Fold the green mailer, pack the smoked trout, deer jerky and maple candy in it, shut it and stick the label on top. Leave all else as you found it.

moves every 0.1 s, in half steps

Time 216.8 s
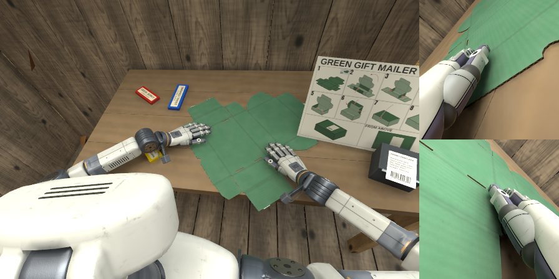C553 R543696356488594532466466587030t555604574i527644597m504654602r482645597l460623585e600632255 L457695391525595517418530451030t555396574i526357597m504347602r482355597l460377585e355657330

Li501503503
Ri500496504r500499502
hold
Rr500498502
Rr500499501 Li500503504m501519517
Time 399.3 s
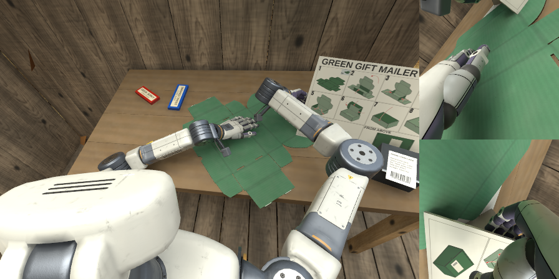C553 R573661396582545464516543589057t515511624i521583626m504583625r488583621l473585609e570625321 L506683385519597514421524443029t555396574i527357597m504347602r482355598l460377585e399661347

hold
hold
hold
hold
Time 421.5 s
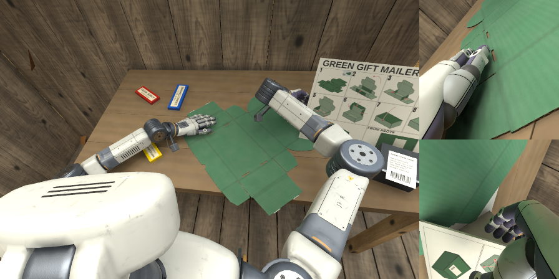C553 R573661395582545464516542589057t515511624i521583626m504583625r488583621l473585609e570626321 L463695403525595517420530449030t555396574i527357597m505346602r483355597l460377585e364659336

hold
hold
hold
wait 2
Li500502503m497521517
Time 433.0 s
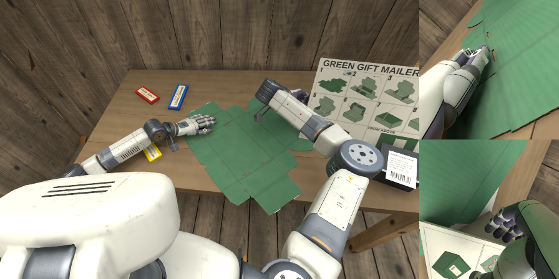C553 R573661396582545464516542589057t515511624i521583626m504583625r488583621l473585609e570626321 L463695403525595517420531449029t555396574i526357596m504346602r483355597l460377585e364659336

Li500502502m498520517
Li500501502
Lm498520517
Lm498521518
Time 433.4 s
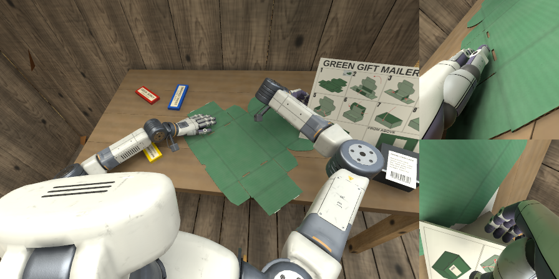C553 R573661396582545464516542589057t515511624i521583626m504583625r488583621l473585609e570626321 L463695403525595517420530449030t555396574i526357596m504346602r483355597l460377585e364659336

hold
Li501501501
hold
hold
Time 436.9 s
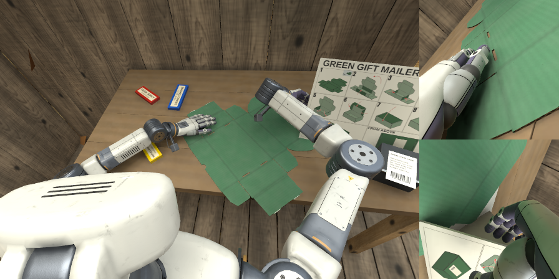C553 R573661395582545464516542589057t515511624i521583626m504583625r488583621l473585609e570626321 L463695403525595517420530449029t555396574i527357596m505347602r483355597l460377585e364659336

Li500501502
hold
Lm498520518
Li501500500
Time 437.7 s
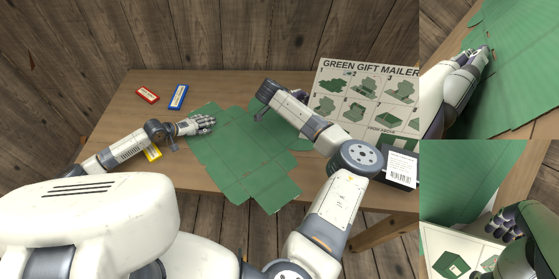C553 R573661396582545464516542589057t515511624i521583626m504583625r488583621l473585609e570626321 L463695403525595517420530449030t555396574i527355596m504346601r483355597l460377585e364659336

Li499500500m498522518r499501501
hold
Li500501501
Lm499522518
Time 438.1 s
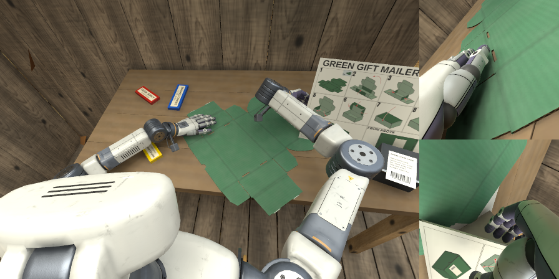C553 R573661396582545464516542589057t515511624i521583626m504583625r488583621l473585609e570626321 L463695403525595517420530449030t555396574i527356596m504347602r482355597l460377585e364659336

Li500500499
Li500501500
Lr501500500
Li500500501
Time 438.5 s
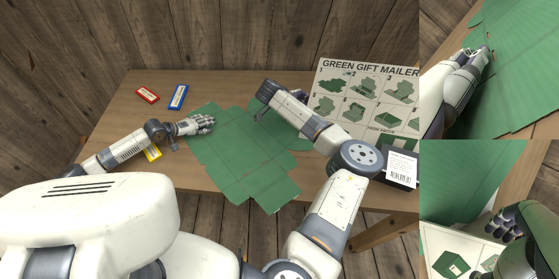C553 R573661396582545464516542589057t515511624i521583626m504583625r488583621l473585609e570626321 L463695403525595518420531449029t555396574i527357596m504347602r482355597l460377585e364659336

Li500501501
Li500500501m500522518
hold
hold
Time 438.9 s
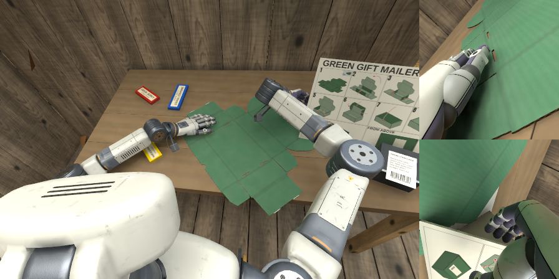C553 R573661396582545464516542589057t515511624i521583626m504583625r488583621l473585609e570626321 L463695403525595518420531449030t555396574i527356596m504347602r483355597l460377585e364659336

hold
Li500502502
Li500503502
Li500502501
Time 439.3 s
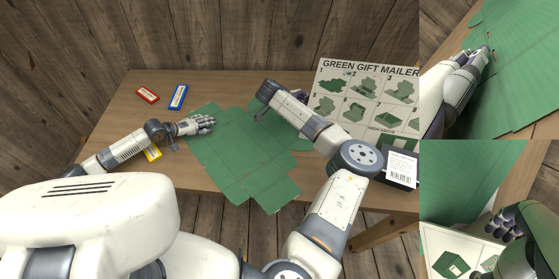C553 R573661395582545464516542589057t515511624i521583626m504583625r488583621l473585609e570626321 L463695403525595517420531449029t555396574i527357597m505347602r483355597l460377585e364659336

Li500500499
Li500499500m499521519
hold
Li500501501m499521519
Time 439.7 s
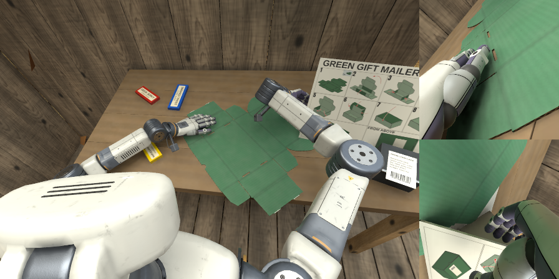C553 R573661395582545464516542589057t515511624i521583626m504583625r488583621l473585609e570626321 L463695403525595517420531449030t555396574i527356596m505346602r483355597l460377585e364659336

Li500500499
Li500500499m498522519
Li500501501
hold
hold
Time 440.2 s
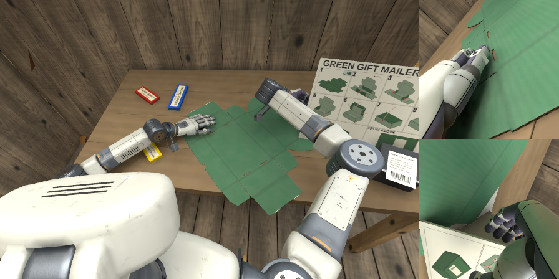C553 R573661395582545464516542589057t515511624i521583626m504583625r488583621l473585609e570626321 L463695403525595517420530449030t555396574i527356596m504346602r483355597l460377585e364659336

Lm499523518
hold
Lm499521517
hold
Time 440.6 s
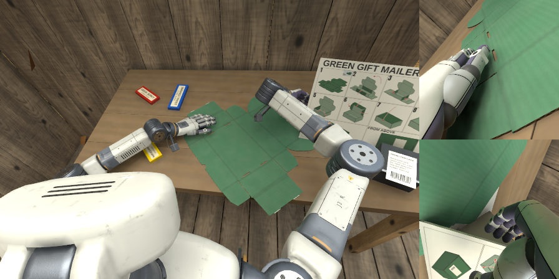C553 R573661396582545464516542589057t515511624i521583626m504583625r488583621l473585609e570626321 L463695403525595517420530449029t555396574i527356596m504347602r483355597l460377585e364659336

Lm499521518
hold
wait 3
Lr499500500
hold
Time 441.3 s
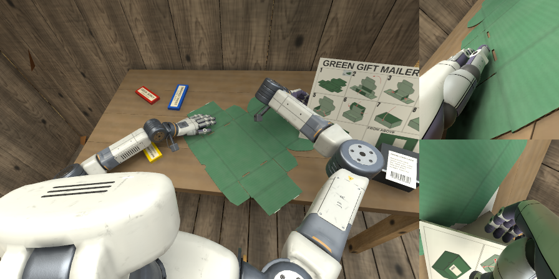C553 R573661396582545464516542589057t515511624i521583626m504583625r488583621l473585609e570626321 L463695403525595517420530449030t555396574i527356596m504347602r482355597l460377585e364659336

hold
hold
Li500501501
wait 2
Li500501502
hold
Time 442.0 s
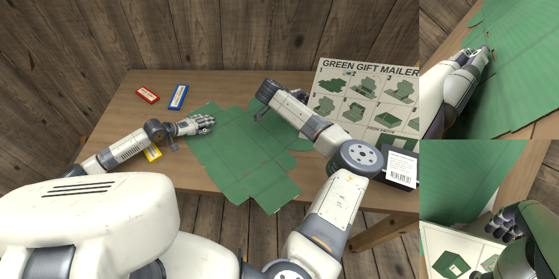C553 R573661396582545464516542589057t515511624i521583626m504583625r488583621l473585609e570626321 L463695403525595517420530448030t555396574i527356596m504347602r482355597l460377585e364659336

hold
Li500500501
Li501500500
Li500501501
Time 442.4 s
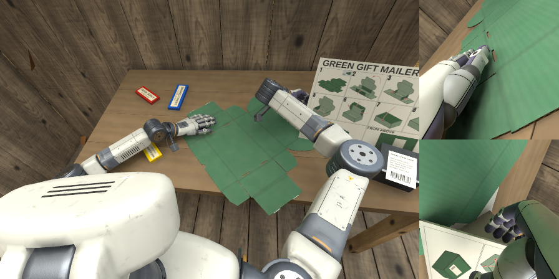C553 R573661396582545464516542589057t515511624i521583626m504583625r488583621l473585609e570626321 L463695403525595517420530448030t555396574i527356597m504347602r482355597l460377585e364659336

hold
Li500501501
Li500500499
Li500501501m500520518
Li500500499
hold
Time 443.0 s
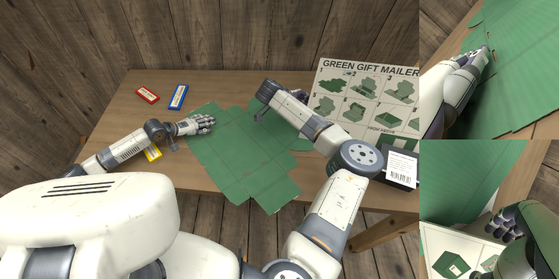C553 R573661395582545464516542589057t515511624i521583626m504583625r488583621l473585609e570626321 L463695403525595517420531449029t555396574i527357598m504347602r482355597l460377585e364659336

hold
Li500500498
Li500500498m499519517
Li500500498
Li500499497m499519517
Li500498496m499520517
Li500498495
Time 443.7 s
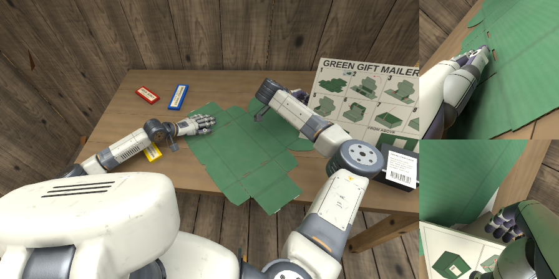C553 R573661396582545464516542589057t515511624i521583626m504583625r488583621l473585609e570626321 L463695403525595517420531449030t555396574i527356597m505346602r482355597l460377585e364659336

Li500497494m499519517
Li500497493
Li500498495m499520517
Li500501500m499520517r501501501
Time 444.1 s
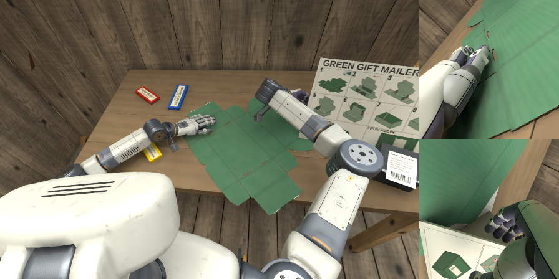C553 R573661396582545464516542589057t515511624i521583626m504583625r488583621l473585609e570626321 L463695403525595517420530448031t555396574i527354592m504346601r482355597l460377585e364659336

Li500502504
Li500504506m499520518
Li500502503
hold
hold
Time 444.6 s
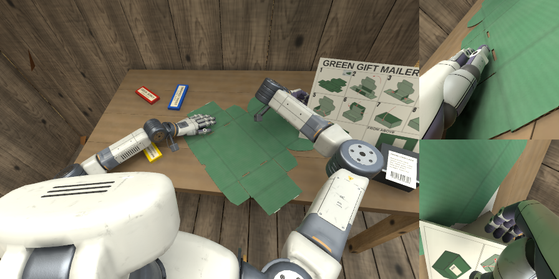C553 R573661396582545464516542589057t515511624i521583626m504583625r488583621l473585609e570626321 L463695403525595517420530448030t555396574i527356596m504346601r482355597l460377585e364659336

Li500501501m499521518r500501501
hold
Lr500501502
Li500501501
Lm500521517
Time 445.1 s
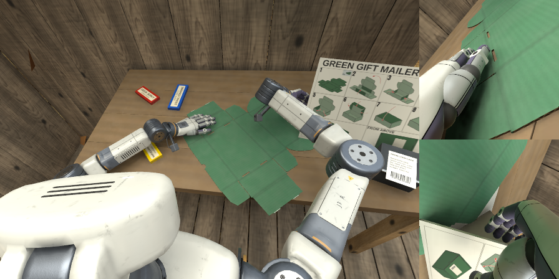C553 R573661395582545464516542589057t515511624i521583626m504583625r488583621l473585609e570626321 L463695403525595517420531448030t555396574i527356596m504347602r482355598l460377585e364659336

Li500501502r501500500
Lm500520517
Li500501501m500521518
L497526498i500501500
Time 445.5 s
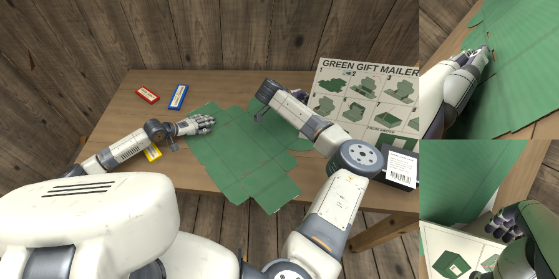C553 R573661396582545464516542589057t515511624i521583626m504583625r488583621l473585609e570626321 L463695403525595517420531448030t555396574i527356597m504347602r483355597l460377585e364659336

Lm500521518
Li500501501m500520518r499500500
Li500501502
Lr499501500
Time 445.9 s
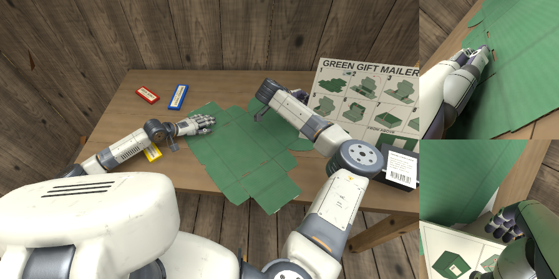C553 R573661396582545464516542589057t515511624i521583626m504583625r488583621l473585609e570626321 L463695403525595517420530448030t555396574i527356596m504346602r482354597l460377585e364659336

Lm500521518
hold
Lr500501501
Lr500500501
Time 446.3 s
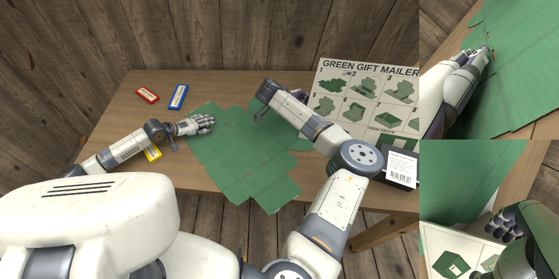C553 R573661396582545464516542589057t515511624i521583626m504583625r488583621l473585609e570626321 L463695403525595517420531448030t555396574i527356597m504347602r482355597l460377585e364659336

hold
hold
hold
Lr500500499
hold
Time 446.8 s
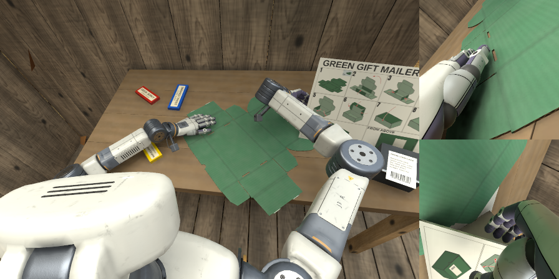C553 R573661395582545464516542589057t515511624i521583626m504583625r488583621l473585609e570626321 L463695403525595517420531448030t555396574i527356597m504347602r482355597l460377585e364659336

Lr501500500
hold
Lr500500501
hold
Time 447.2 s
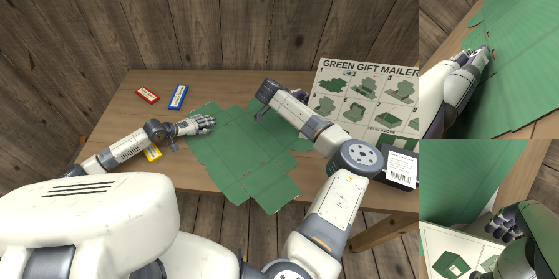C553 R573661395582545464516542589057t515511624i521583626m504583625r488583621l473585609e570626321 L463695403525595517420531448030t555396574i527356597m504347602r483355597l460377585e364659336

hold
hold
hold
Lr500500499
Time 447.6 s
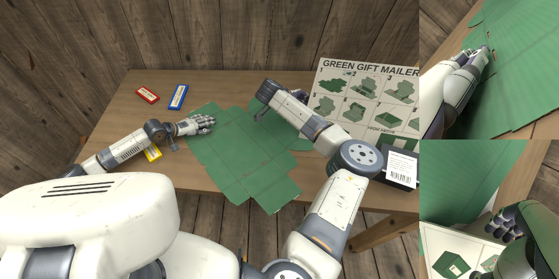C553 R573661395582545464516542589057t515511624i521583626m504583625r488583621l473585609e570626321 L463695403525595517420531448030t555396574i527356597m505347602r482355597l460377585e364659336

hold
Lm500520517r500501500
Li499501501
Lr500500501
hold
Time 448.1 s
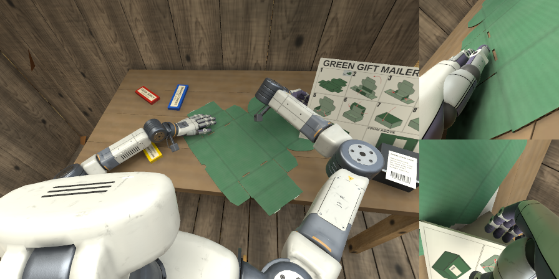C553 R573661396582545464516542589057t515511624i521583626m504583625r488583621l473585609e570626321 L463695403525595517420531448030t555396574i526356597m505347602r482355597l460377585e364659336

hold
hold
Lr500499499
Lr500501501
Li501501501m499520517r500500499
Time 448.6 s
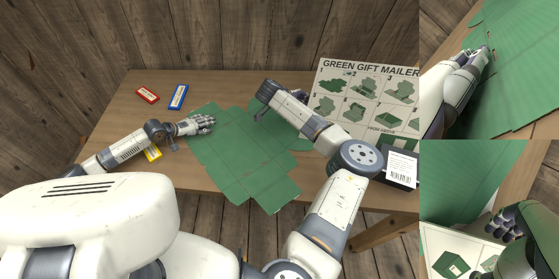C553 R573661396582545464516542589057t515511624i521583626m504583625r488583621l473585609e570626321 L463695403525595517420531448030t555396574i526356597m505347602r482354597l460377585e364659336

Lr500501500
hold
hold
hold
hold
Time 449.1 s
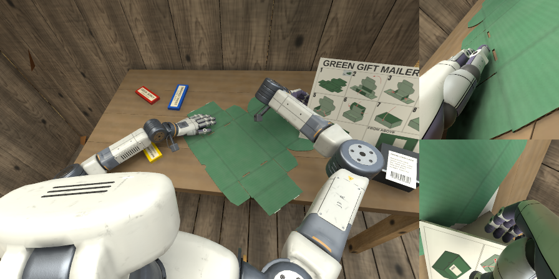C553 R573661395582545464516542589057t515511624i521583626m504583625r488583621l473585609e570626321 L463695403525595517420531448030t555396574i527356597m505347602r482355597l460377585e364659336

hold
hold
Li500501501
hold
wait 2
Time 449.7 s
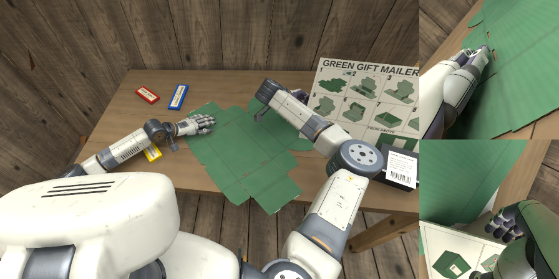C553 R573661396582545464516542589057t515511624i521583626m504583625r488583621l473585609e570626321 L463695403525595517420531448029t555396574i527357597m504347602r482355597l460377585e364659336

hold
hold
hold
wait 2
Lm499519517
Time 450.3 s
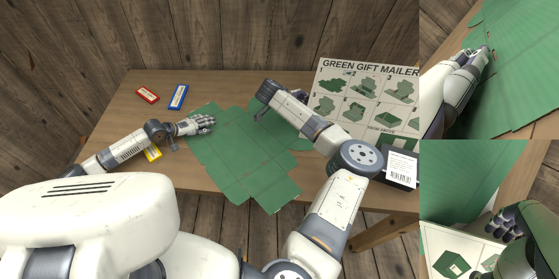C553 R573661395582545464516542589057t515511624i521583626m504583625r488583621l473585609e570626321 L463695403525595517420531448029t555396574i527357596m504347602r482355597l460377585e364659336

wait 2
Lr500501501
Lr500501502
hold
Lm500520518
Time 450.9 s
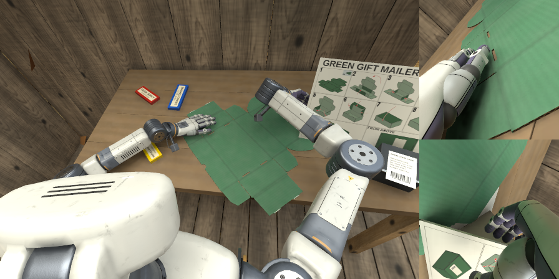C553 R573661396582545464516542589057t515511624i521583626m504583625r488583621l473585609e570626321 L463695403525595517420531448030t555396574i527356596m504346602r482355597l460377585e364659336

Lr500500501
Li499501502
Lr500500499
Lm500520517r501500500
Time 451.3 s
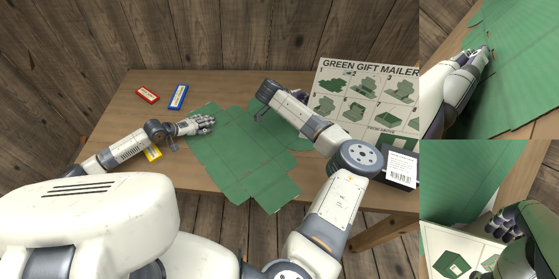C553 R573661396582545464516542589057t515511624i521583626m504583625r488583621l473585609e570626321 L463695403525595517420531448030t555396574i526356596m504346602r482355597l460377585e364659336

Li500500501r500500499
Lr500501501
Li500502502m500521518
Li500501501
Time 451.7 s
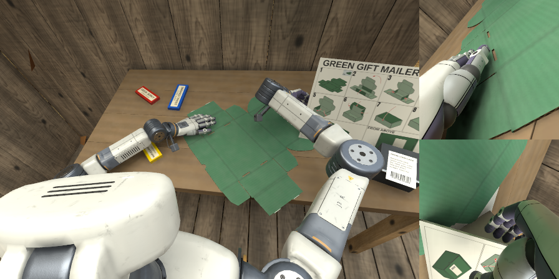C553 R573661396582545464516542589057t515511624i521583626m504583625r488583621l473585609e570626321 L463695403525595517420530448030t555396574i526356597m504347602r482355597l460377585e364659336

Li500502502
Li501500500m500520517
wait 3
Li500500499
hold
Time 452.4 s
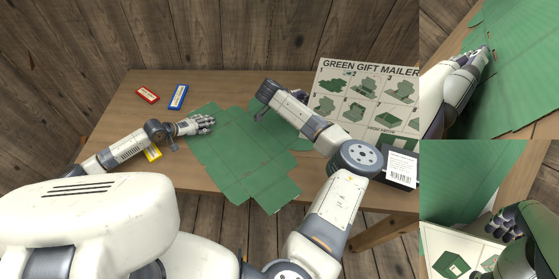C553 R573661396582545464516542589057t515511624i521583626m504583625r488583621l473585609e570626321 L463695403525595517420531448029t555396574i527357597m504347602r482355597l460377585e364659336

Li500501500m500519517
Li501500498
Li501500498
Li501499497m500519516
Li500498496
